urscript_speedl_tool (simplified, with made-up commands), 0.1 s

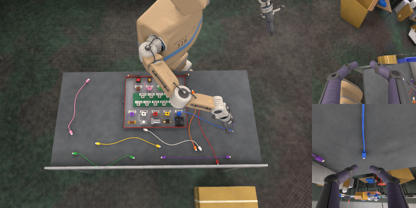R 460 1372 338, 50 84 -22, 41 0 91, 27, tips 0 -23 146, 0 21 147. L 685 1155 879, 45 81 -39, -5 -41 -91, 28, tips 0 22 146, 0 -22 147. Base. Camera 1437, 0 94 34, 100 0 0

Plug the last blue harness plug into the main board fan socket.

right: speedl(in_tool([0.059, 0.001, 0.098, 0.00, 0.00, 0.00]), a=5)
right: rq_move(200)
right: set_thumb([0.000, 0.000, 0.000])
right: set_index([0.000, 0.000, 0.000])
left: speedl(in_tool([0.000, 0.000, 0.000, 0.00, 0.00, 0.00]), a=5)
left: rq_move(200)
left: set_thumb([0.000, 0.000, 0.000])
left: set_index([0.000, 0.000, 0.000])
set_base([0.000, 0.000, 0.00])
